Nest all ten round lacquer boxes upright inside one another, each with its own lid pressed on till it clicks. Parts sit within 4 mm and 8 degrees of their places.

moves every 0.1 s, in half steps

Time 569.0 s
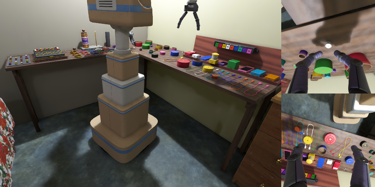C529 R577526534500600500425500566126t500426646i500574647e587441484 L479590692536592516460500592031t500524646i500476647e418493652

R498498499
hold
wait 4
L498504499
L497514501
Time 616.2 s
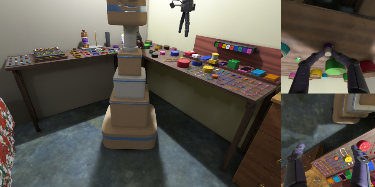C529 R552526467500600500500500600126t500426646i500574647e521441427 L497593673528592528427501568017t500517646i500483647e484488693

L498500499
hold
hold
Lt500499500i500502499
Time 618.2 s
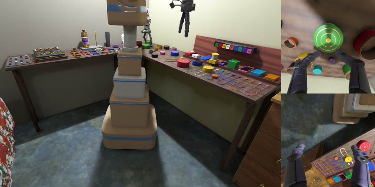C529 R552526467500600500500500600126t500426646i500574647e521441427 L519583707510599510427500568041t500529646i500472647e480466695

L553506582487500513500
L546512570488500512500
L535520554491498511500
L524522538495498509500
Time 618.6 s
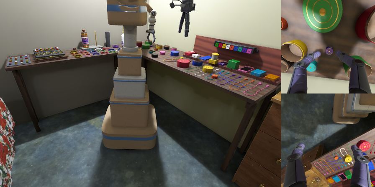C529 R552526467500600500500500600126t500426646i500574647e521441427 L529587720501600500427501568041t500529646i500472647e493480693

L509520520500500504500
L502514508
hold
hold
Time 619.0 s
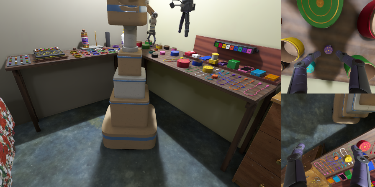C529 R552526467500600500500500600126t500426646i500574647e521441427 L530590722500600500427500568041t500529646i500472647e499486691

L497496501
L497496501500500500500
hold
hold
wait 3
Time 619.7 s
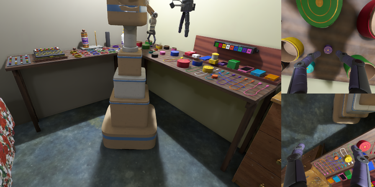C529 R552526467500600500500500600126t500426646i500574647e521441427 L530590722500600500427500568041t500529646i500472647e499486691

L499510497
L501524498
L499526497
L497520498
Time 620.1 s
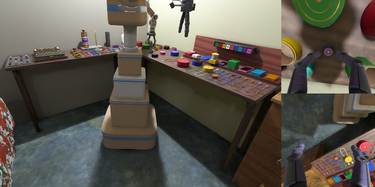C529 R552526467500600500500500600126t500426646i500574647e521441427 L530595722500600500427500568041t500529646i500472647e501490689

L498514499
L498508499
L498502499
hold
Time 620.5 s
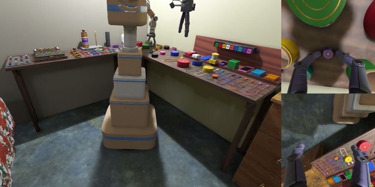C529 R552526467500600500500500600126t500426646i500574647e521441427 L530597723500600500427500568041t500529646i500472647e503493688

hold
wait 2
Lt500494500i500506500
Lt500488500i500512500
Lt500488500i500512500
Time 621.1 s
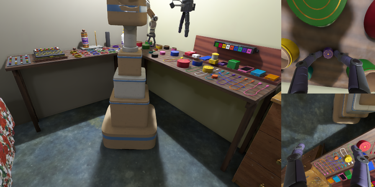C529 R552526467500600500500500600126t500426646i500574647e521441427 L530597723500600500427500568027t500521646i500478647e503493688

Lt500487500i500513500
Lt500498498i500504498
Lt500499498
L498498496
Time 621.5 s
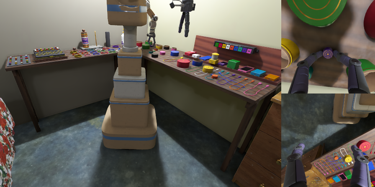C529 R552526467500600500500500600126t500426646i500574647e521441427 L530597723500600500427500568026t500521646i500479647e503492688

hold
L497494498
L497486498
L498472496
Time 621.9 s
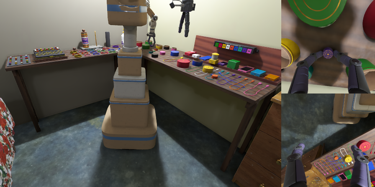C529 R552526467500600500500500600126t500426646i500574647e521441427 L530596722500600500427500568026t500521646i500479646e502491689

L495452492
L490438485
L476434467
L464440448
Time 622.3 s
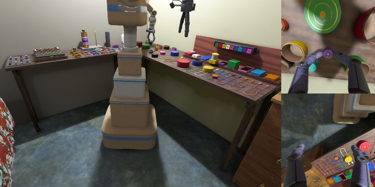C529 R552526467500600500500500600126t500426646i500574647e521441427 L527584718500600501427500568026t500521646i500479646e493480694

L454460433
L448482419
L444496415
L442504414
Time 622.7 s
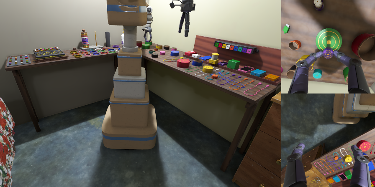C529 R552526467500600500500500600126t500426646i500574647e521441427 L516580701500600501427500568026t500521646i500479646e483467695

L444508415e474486501
L445508417e479492499
L449508422
L450510428
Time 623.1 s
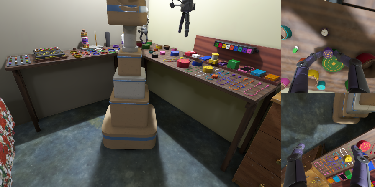C529 R552526467500600500500500600126t500426646i500574647e521441427 L504583683500600500427500568026t500521646i500479646e479465695

L461510441
L468512453
L478512470
L486510484
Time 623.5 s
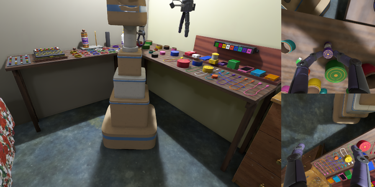C529 R552526467500600500500500600126t500426646i500574647e521441427 L498586674500600500427500568026t500521646i500479646e479467695

L495506492
hold
L498498499
hold
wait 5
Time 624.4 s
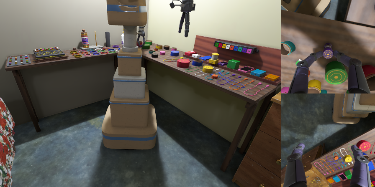C529 R552526467500600500500500600126t500426646i500574647e521441427 L498587674500600500427500568026t500521646i500479646e480467695

L499510497502500501500
L499520497
L498522499
L498518499
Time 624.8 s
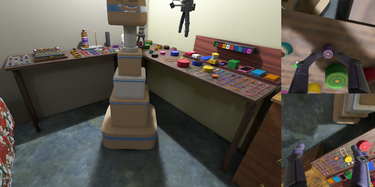C529 R552526467500600500500500600126t500426646i500574647e521441427 L498591674499600501427499568026t500521646i500479646e482471695

L498512499
L498506499
L497504501
L498504499
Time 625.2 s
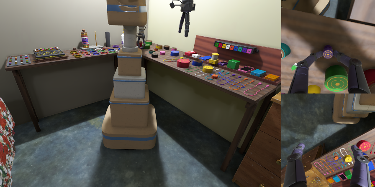C529 R552526467500600500500500600126t500426646i500574647e521441427 L498593674499600501427499568026t500521646i500479646e483473695

hold
hold
hold
L498502499t500493498i500510497
L498506499t500486495i500519493
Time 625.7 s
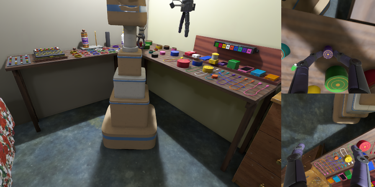C529 R552526467500600500500500600126t500426646i500574647e521441427 L498594674499600501427499568025t500521646i500479646e483474695

L498508499t500480492i500528488
L498508499t500480492
L498510499
L497512501
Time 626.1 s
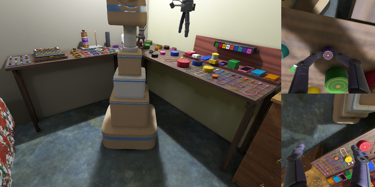C529 R552526467500600500500500600126t500426646i500574647e521441427 L498595674499600501427499568022t500520645i500481645e484475695

L498510499
hold
hold
L498494499t500486494i500520493
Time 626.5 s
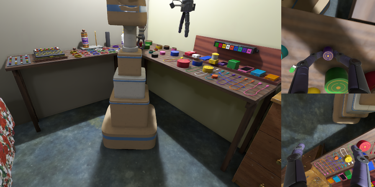C529 R552526467500600500500500600126t500426646i500574647e521441427 L498596674499600501427499568022t500519645i500481645e484475695

L500480500t500489496i500515496
L511464502t500491497i500511497
L527452502t500494498i500510497
L555456503t500495499i500508498
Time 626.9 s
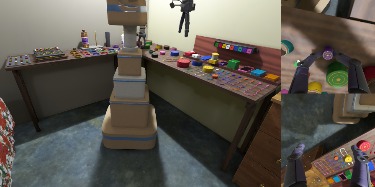C529 R552526467500600500500500600126t500426646i500574647e521441427 L501589674500600501427499568024t500520645i500479646e482470695

L579468506t500496499i500507498
L592476511t500496499i500506499
L594480510t500496499i500505499
L595484509i500504499
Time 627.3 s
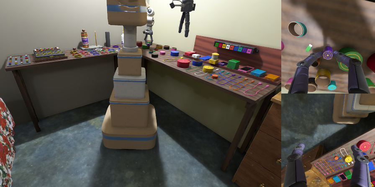C529 R552526467500600500500500600126t500426646i500574647e521441427 L521583676499600500427499568025t500520646i500479647e488474695

L588488509t500497499
L573492507
L556496504i500504499
L538502502
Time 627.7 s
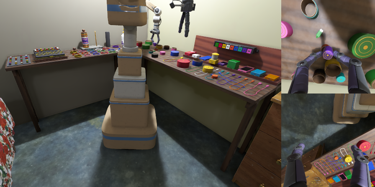C529 R552526467500600500500500600126t500426646i500574647e521441427 L537582678499600500427499568025t500520646i500479647e497480693

L521506501
L507504500
L500500500t500498499
hold
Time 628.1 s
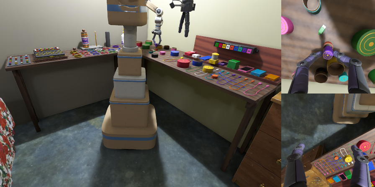C529 R552526467500600500500500600126t500426646i500574647e521441427 L540583678499600500427499568025t500520646i500479647e499482692

hold
hold
hold
hold
L498504499499500497500
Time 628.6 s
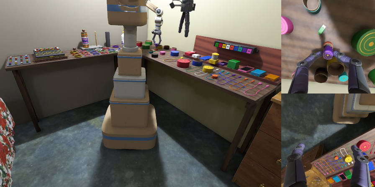C529 R552526467500600500500500600126t500426646i500574647e521441427 L540584678500600500427499568025t500521646i500479647e499482692

L499512502498500496500
L499514502496500495500
L497514501496500495500
L497514501
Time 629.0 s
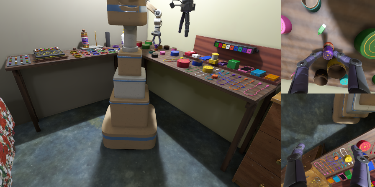C529 R552526467500600500500500600126t500426646i500574647e521441427 L541587679503600498427503568025t500521646i500479647e498483692

L498514499
L497514498
L498514499
L498512499
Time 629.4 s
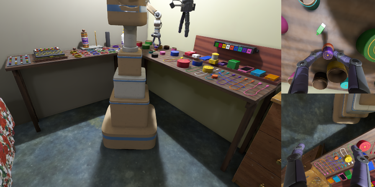C529 R552526467500600500500500600126t500426646i500574647e521441427 L540591679503600498427503568025t500521646i500479647e499485691

L499510497
L498504499
hold
hold
L498498499t500498500i500503499
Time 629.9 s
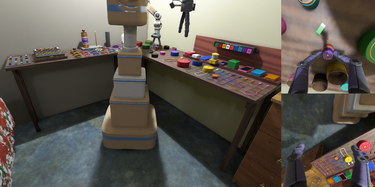C529 R552526467500600500500500600126t500426646i500574647e521441427 L540593679503600498427503568026t500521646i500479647e499486691

L498498499500502500500t500499500i500501500
Lt500501500i500499500
Lt500503500i500497500
L498494499t500505500i500495500
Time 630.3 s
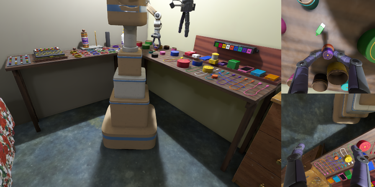C529 R552526467500600500500500600126t500426646i500574647e521441427 L540593679503600498427503569028t500522646i500477647e499486691

L498490499t500512500i500488500
L498484499t500509500i500491500
L501476498t500506500
L513468494502502501500
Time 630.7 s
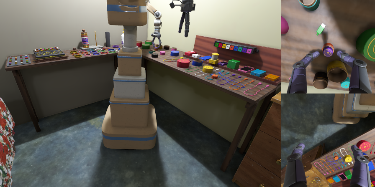C529 R552526467500600500500500600126t500426646i500574647e521441427 L541590679503600498427503569048t500532646i500468647e499484692

L528462489502506504500e526490495
L533462487502508504500e530494493
L530464490503506502500
L520474491502504501500
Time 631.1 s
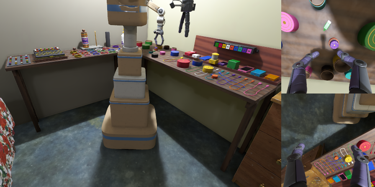C529 R552526467500600500500500600126t500426646i500574647e521441427 L547582677501600500431501572049t500533646i500467647e503483690

L511482493502504501500
L505490496
hold
hold
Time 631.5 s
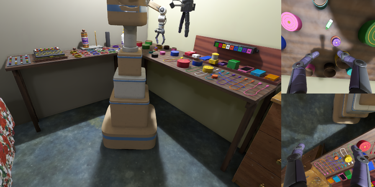C529 R552526467500600500500500600126t500426646i500574647e521441427 L549580676500600500432500573049t500533646i500467647e505483690

hold
B500500499
B501498495
B504494487
B507490477
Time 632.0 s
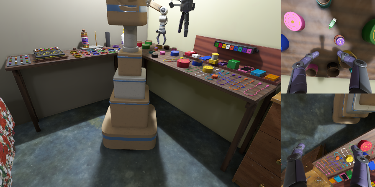C529 R551526464500600500503500600126t500426646i500574647e519441425 L553580673500600500434500575049t500533646i500467647e508483688

B509486467
B511482459
B513478450
B515475443
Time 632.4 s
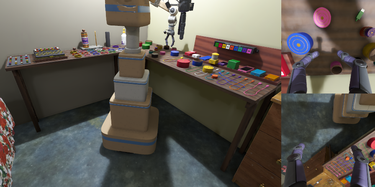C529 R543526445500600500517500599126t500426646i500574647e507441413 L574580652500600500445500583049t500533646i500467647e530483675

B516472437
B518469431
B519467427
L498496499500500500500 B519466423
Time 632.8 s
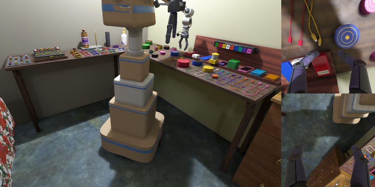C529 R526526419500600500538500593126t500426646i500574647e485441396 L601580614500600500464500593049t500533646i500467647e561483648

B520464420
B520465422
B520465422
B519465422
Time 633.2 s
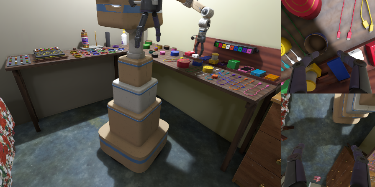C529 R500526395500600500559500581126t500426646i500574647e454441382 L620580566500600500488500599049t500533646i500467647e590483608

B518467426
B518467427
B517471435
B516474440
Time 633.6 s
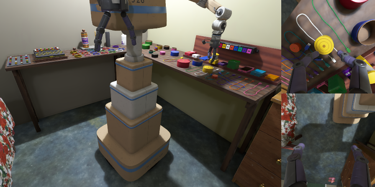C529 R473526379500600500575500567126t500426646i500574647e425441376 L626580521500600500509500600049t500533646i500467647e606483568

B514476446
B512479454
B510483463
B507488472
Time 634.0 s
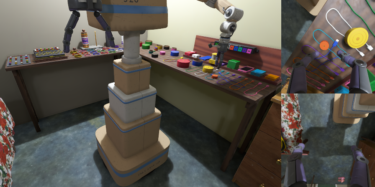C529 R455526372500600500583500556126t500426646i500574647e405441376 L626580493500600500522500598049t500533646i500467647e612483540

B505492481
B503497491
hold
hold
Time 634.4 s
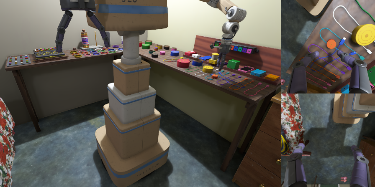C529 R452526372500600500584500554126t500426646i500574647e401441377 L626580488500600500524500597049t500533646i500467647e613483532

hold
hold
hold
hold
hold
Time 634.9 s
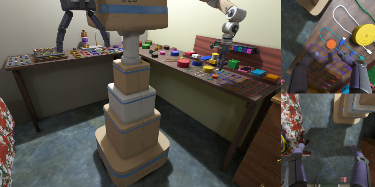C529 R452526372500600500584500554126t500426646i500574647e401441377 L626580488500600500524500597049t500533646i500467647e613483533

L497514505
L497530510
L497534512
L496534514
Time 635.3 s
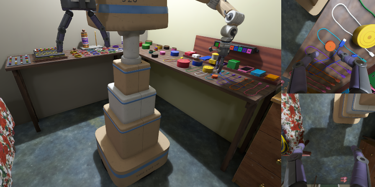C529 R452526372500600500584500554126t500426646i500574647e401441377 L625586490500600500524500597049t500533646i500467647e613485532

L494534513
L495534511
L497530505
L499524502
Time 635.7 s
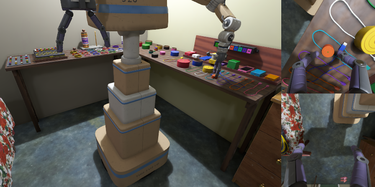C529 R452526372500600500584500554126t500426646i500574647e401441377 L625594492500600500524500597049t500533646i500467647e612489531

L497518501
L497510501
L497506501
hold
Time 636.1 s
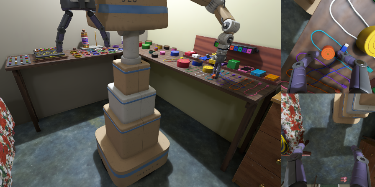C529 R452526372500600500584500554126t500426646i500574647e401441377 L625596492501600501524499597049t500533645i500467647e612490530

Lt500501501
hold
Lt500495501i500507500
Lt500489501i500513500
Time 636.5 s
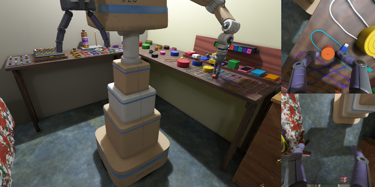C529 R452526372500600500584500554126t500426646i500574647e401441376 L625596492501600502524498597045t500532646i500470647e612490530

Lt500489500
Lt500488500i500513500
Lt500499500i500503499
Lt500499499i500506498
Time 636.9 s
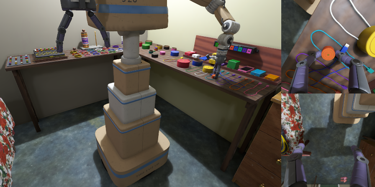C529 R452526372500600500584500554126t500426646i500574647e401441377 L625597491500600501524499597034t500527647i500476648e612491530

L499496502i500506497
L499484502
L498470499
L496448495500502500500
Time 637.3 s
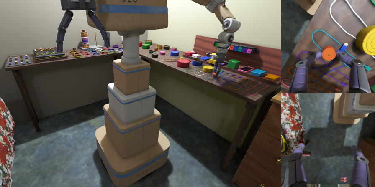C529 R452526372500600500584500554126t500426646i500574647e401441377 L625593491500600500524500597034t500528646i500477647e612489531

L495430490500504500500
L494430491500504500500
L494438491
L496454495500502500500
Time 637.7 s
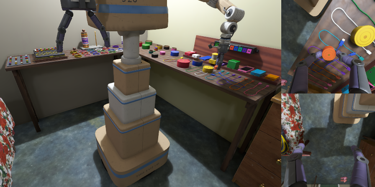C529 R452526372500600500584500554126t500426646i500574647e401441377 L624579489501600500527500596034t500528646i500477647e613483534

L497470498
L498484499
hold
hold
hold
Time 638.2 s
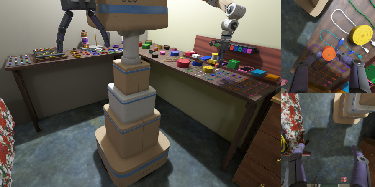C529 R452526372500600500584500554126t500426646i500574647e401441377 L624576489501600500527500596034t500528646i500477647e613481535

L497496501
hold
B498502505
B495506513
B492511523
